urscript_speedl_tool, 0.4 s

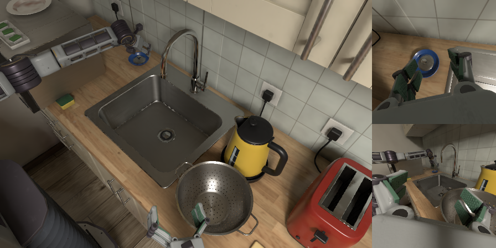R -26 665 243, -25 7 97, 91 36 21, 112. L -215 778 1073, 17 79 59, 96 0 -28, 72. Camera 1061, 0 79 62, 100 -1 0

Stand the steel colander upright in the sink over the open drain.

speedl(in_tool([0.000, 0.001, 0.000, 0.00, 0.00, 0.00]), a=5) # right
rq_move(0) # right
speedl(in_tool([-0.009, 0.034, -0.041, 0.02, -0.07, -0.04]), a=5) # left
rq_move(1) # left
